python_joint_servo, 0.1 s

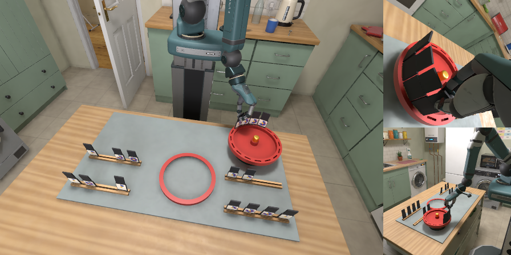R joints -39 35 138 -33 -15, 391 271 956, 16 -8 -98, 63 78 4, 0, tips 15 40 125, 21 54 125, 4 54 126. Torso joints 764. Base. Camera 1002 129 1479, -69 -7 -72, -15 99 5
arm.servo_j([-0.674, 0.603, 2.415, -0.584, -0.270])
arm.gripper.move(0.000)
arm.move_thumb(0.015, 0.040, 0.125)
arm.move_index(0.021, 0.054, 0.125)
arm.move_middle(0.004, 0.054, 0.126)
torso.move(0.764)
base.move(0.000, 0.000, 0.000)

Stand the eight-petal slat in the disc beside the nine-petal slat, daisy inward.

arm.servo_j([-0.690, 0.597, 2.409, -0.550, -0.132])
arm.move_thumb(0.016, 0.051, 0.121)
arm.move_index(0.021, 0.048, 0.123)
arm.move_middle(0.004, 0.049, 0.124)
